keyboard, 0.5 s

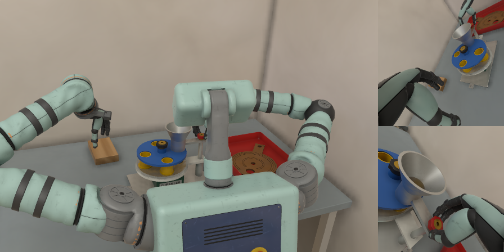R 76 637 1185, 0 100 0, -63 0 78, 20, tips 12 23 104, 23 55 105, 6 56 105. L -228 539 959, 0 100 0, -16 0 -99, 62, tips 12 -2 104, 20 -76 105, 6 -77 105. Base. Camera 812, 2 45 89, 100 -5 0

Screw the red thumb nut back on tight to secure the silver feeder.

R> a1 e26 x15 thumb -2 -24 20 index 2 14 7 middle 1 12 8 L> a1
